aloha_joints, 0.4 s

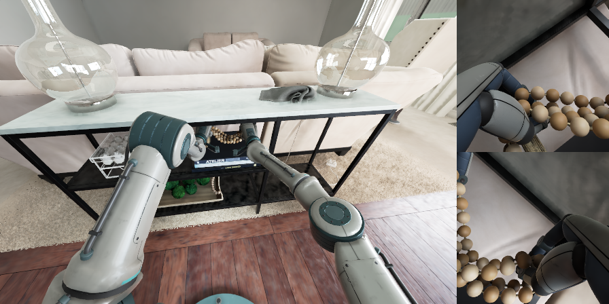R joints 90 -8 69 35 -31 23 -53, 802 176 595, 72 37 -58, 51 28 81, 0, tips 23 41 121, 21 54 121, 4 52 121, -12 52 118, -26 54 107. L joints 127 0 -16 86 -18 58 -1, 771 331 598, 81 12 -58, -57 -8 -82, 0, tips 22 -40 122, 21 -54 121, 5 -51 121, -12 -52 117, -26 -53 107. Torso joints 343. Camera 131 27 1010, 74 24 -63, 31 -95 0
[2.215, 0.007, -0.287, 1.495, -0.309, 1.014, -0.022, 0.00, 0.022, -0.040, 0.122, 0.021, -0.054, 0.121, 0.005, -0.051, 0.121, -0.012, -0.052, 0.117, -0.026, -0.053, 0.107, 1.565, -0.148, 1.208, 0.616, -0.546, 0.393, -0.922, 0.00, 0.023, 0.041, 0.121, 0.021, 0.054, 0.121, 0.004, 0.052, 0.121, -0.012, 0.052, 0.118, -0.026, 0.054, 0.107, 0.343]

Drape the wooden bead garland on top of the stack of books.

[2.215, 0.006, -0.287, 1.495, -0.307, 1.014, -0.022, 0.00, 0.021, -0.042, 0.122, 0.021, -0.051, 0.120, 0.005, -0.051, 0.121, -0.012, -0.052, 0.117, -0.026, -0.054, 0.107, 1.566, -0.147, 1.207, 0.618, -0.544, 0.395, -0.924, 0.00, 0.022, 0.043, 0.121, 0.021, 0.052, 0.120, 0.005, 0.052, 0.121, -0.012, 0.052, 0.118, -0.026, 0.054, 0.107, 0.343]
